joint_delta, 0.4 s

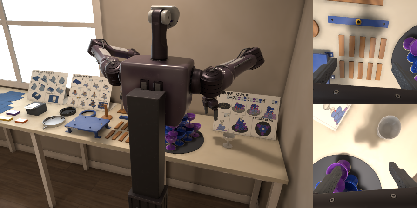R joints 107 36 -126 104 -65 -2 26, 484 -205 204, 10 -12 -99, -76 -64 0, 96. L joints 115 50 -130 86 -71 17 123, 531 355 265, 0 0 -100, 0 -100 0, 110. Torso joints 916. Base. Camera -888 -314 877, 86 30 -41, 33 -94 -1

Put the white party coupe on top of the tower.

R409638514422548508301500 L501499500499499501499500 T499 B500500500
